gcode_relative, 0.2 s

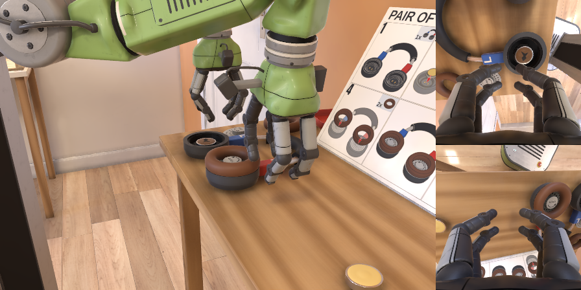R 478 -197 86, -7 19 -98, -36 91 20, 37, tips 18 -26 147, 18 27 147, -18 27 147, -18 -26 147. L 391 72 75, 0 1 -100, -97 -25 0, 23, tips 18 20 146, 18 -20 146, -18 -19 147, -18 19 147. Base. Camera 426 -704 317, -5 93 -38, 100 4 -3

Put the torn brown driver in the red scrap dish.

T1 G91 G1 X20.9 Y-35.1 Z-0.2 A-2.1 B-0.7 C0.0 S37.3
T2 G91 G1 X-14.9 Y-20.4 Z-0.9
